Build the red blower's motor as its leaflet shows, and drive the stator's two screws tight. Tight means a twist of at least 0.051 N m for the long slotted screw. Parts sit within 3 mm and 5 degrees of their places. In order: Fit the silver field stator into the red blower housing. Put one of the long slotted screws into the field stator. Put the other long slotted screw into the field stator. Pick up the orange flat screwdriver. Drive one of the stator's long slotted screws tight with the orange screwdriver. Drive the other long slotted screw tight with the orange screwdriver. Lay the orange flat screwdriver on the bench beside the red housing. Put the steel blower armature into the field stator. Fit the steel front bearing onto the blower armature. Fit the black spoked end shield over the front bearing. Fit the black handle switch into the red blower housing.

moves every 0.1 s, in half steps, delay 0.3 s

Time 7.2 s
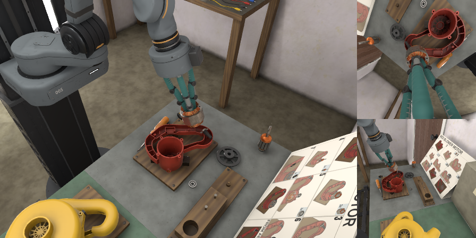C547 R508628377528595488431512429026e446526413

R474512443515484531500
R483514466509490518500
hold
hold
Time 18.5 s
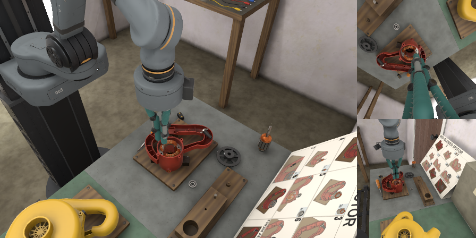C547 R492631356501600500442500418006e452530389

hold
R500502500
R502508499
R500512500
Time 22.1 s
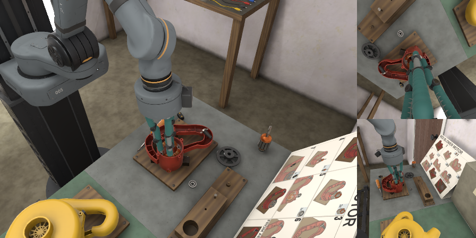C547 R498636351515598486442497419020e451530392

R579516438508500509500
R566518447516500518500
R548518460520500520500
R539516468519498519500
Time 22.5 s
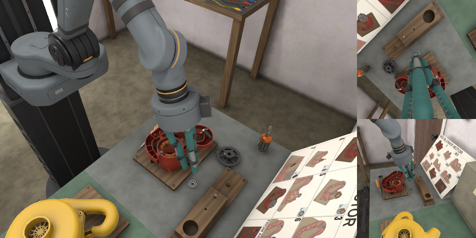C547 R515638338520596481442496419020e461536383

R535520473515498516500
R531530478514500515500
R520526487508500509500
R507512493502500503500
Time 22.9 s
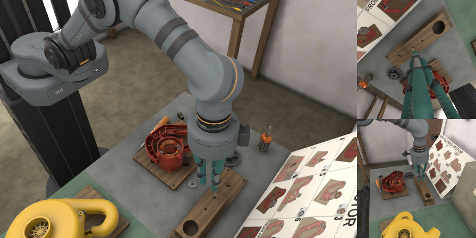C547 R524642330504600496442499418020e476554368

R500500500
hold
hold
R501510497
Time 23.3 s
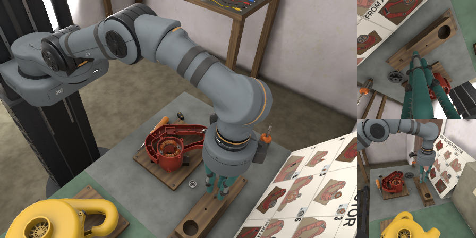C547 R526645329499600500442499418020e480563364

R500522496
R499528498
R499526498
R500516500
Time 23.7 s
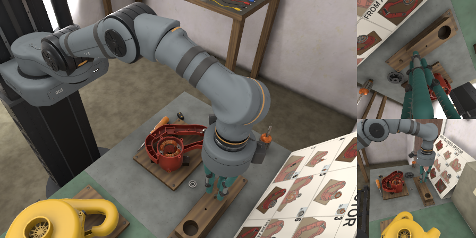C547 R526647328500600500442500418020e480564364

hold
hold
hold
R503500501
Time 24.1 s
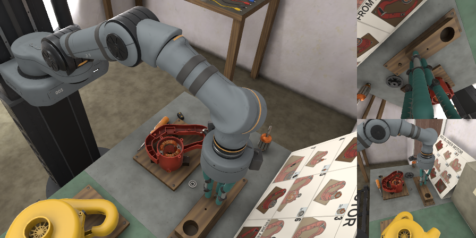C547 R526651328500600500442499418020e481564363

hold
R501500502
hold
hold
R500500500500500500480
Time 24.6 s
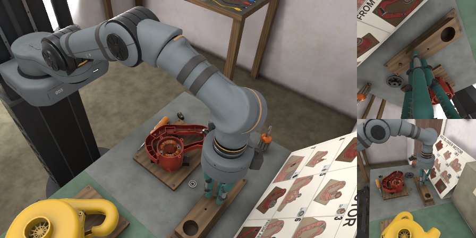C547 R526651328500600499442499418020e481565364

hold
hold
hold
hold
hold
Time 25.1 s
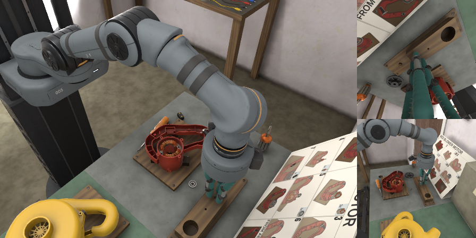C547 R526651328500600499442499418008e481565364

hold
hold
R500498500
R500486500
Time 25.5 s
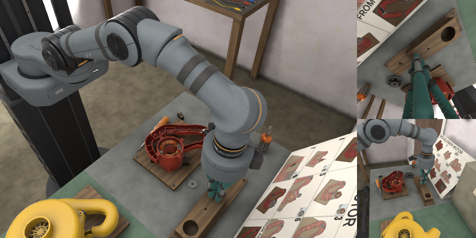C547 R526651328500600499442499418006e481565364

R500472500
R500466500
R500466500
R500468500
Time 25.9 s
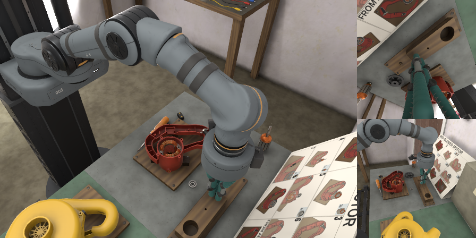C547 R526648328500600499442500418006e480563364

R500470500
R499482498
hold
hold
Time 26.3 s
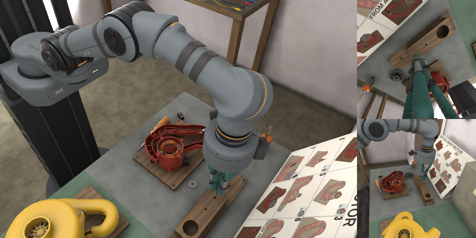C547 R526641328500600499442499418006e480562364

hold
R489482516
R476462537
R459452562
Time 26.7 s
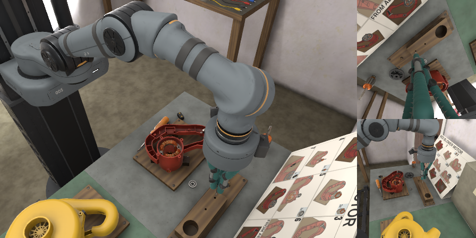C547 R526640328500600500442500418006e480562364

R445458577
R440466588
R437474592
R436484590
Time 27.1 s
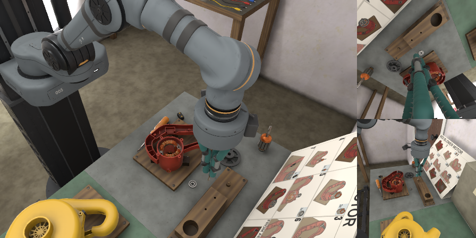C547 R519632340501600499442500418006e471546374

R441496582
R460516556
R480532529
R495528508
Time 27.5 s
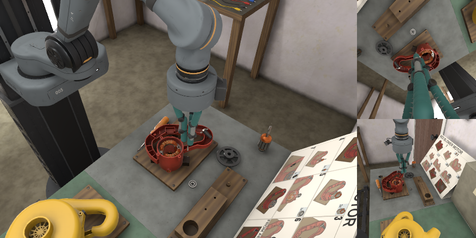C547 R506628359501600499442500418006e459533389

hold
hold
hold
R499508498
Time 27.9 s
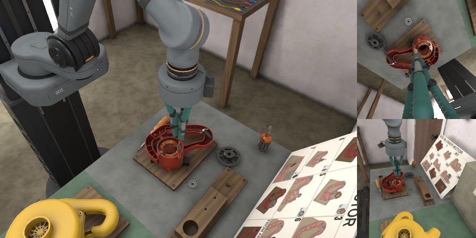C547 R504633362500600500442500418006e459533390

R501514497
R501512497
R502508499
R500504500
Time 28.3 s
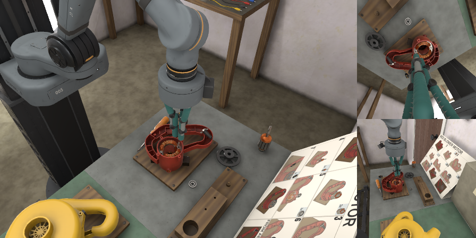C547 R503634362500600500442500418006e459533390

R500502500
R500504500
R500506500
R500506500
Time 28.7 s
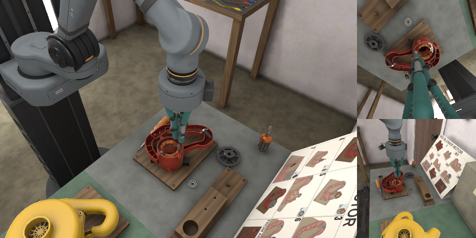C547 R504636362500600500442500418006e460533389

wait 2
R500502500
R500500500
R498498501
hold
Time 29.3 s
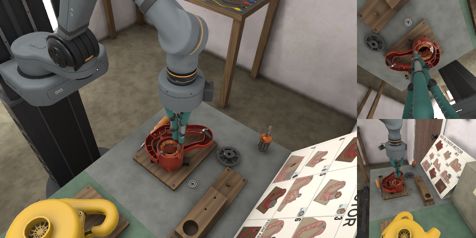C547 R504636362500600499442500418006e460533389

hold
R500502500
R500504500
R500504500
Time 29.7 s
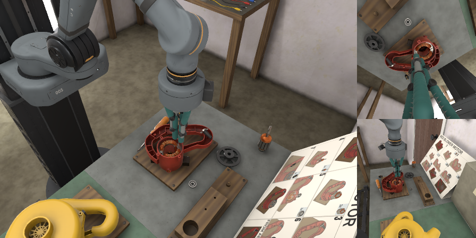C547 R503636362500600500442500418006e460533390

hold
hold
R500502500
R501498502
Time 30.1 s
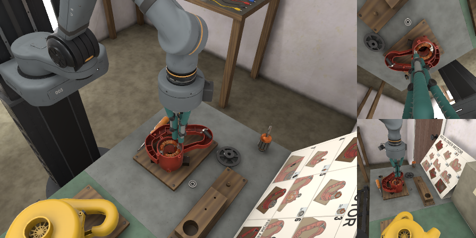C547 R503636362500600499442500418006e460533389

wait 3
R502502499
R502504499
R500504500
hold
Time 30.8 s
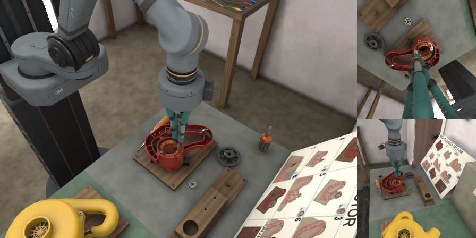C547 R503636362500600500442500418006e460533390

hold
R500502500
R500498500
hold
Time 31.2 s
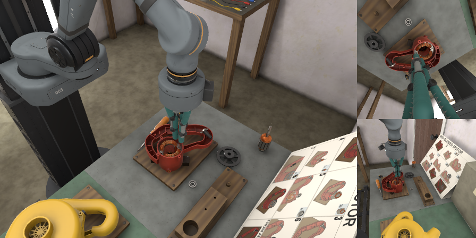C547 R504636362500600499442500418006e460533390

hold
hold
R500502500
R500504500
R498504501
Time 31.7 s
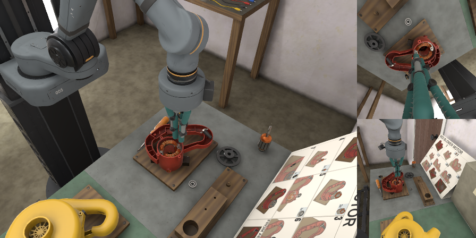C547 R504636362500600500442500418006e460533390

R498504501
hold
hold
R500502500
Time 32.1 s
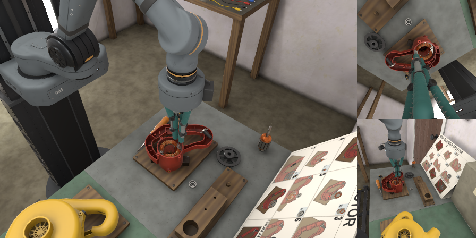C547 R504636362500600499442500418006e460533390

R500498500
R499498498
R498498497
hold
R500502500
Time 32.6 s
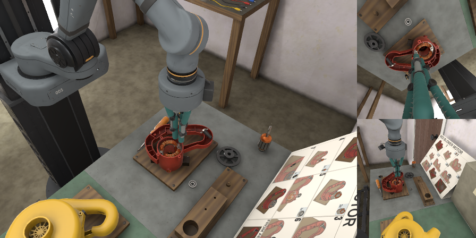C547 R503636362500600500442500418006e460533390

R500504500
R500504500
R500504500
hold
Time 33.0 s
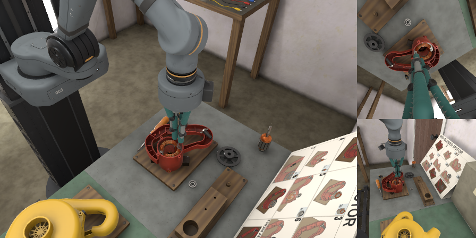C547 R503636362500600500442500418006e460533389

hold
R500500500
R500498500
R501498502
hold
R501500502
hold
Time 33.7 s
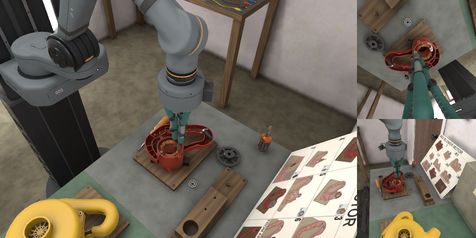C547 R503636362500600500442500418006e460533389

R500504500
R500506500
hold
hold
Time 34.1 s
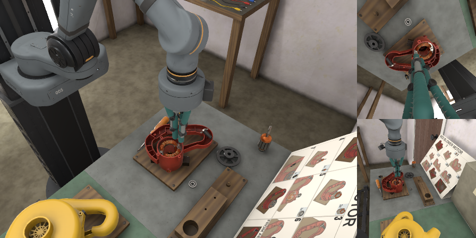C547 R503636362500600500442500418006e460533389

hold
R500508500
R498518501
R500522500
R500520500
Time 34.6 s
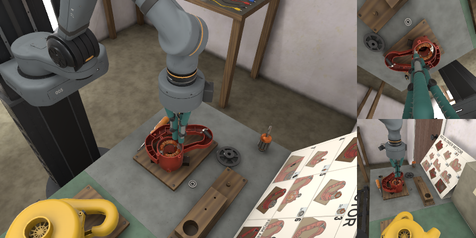C547 R503637362500600500442500418006e460534389

R500512500
hold
hold
R500500500500500500510
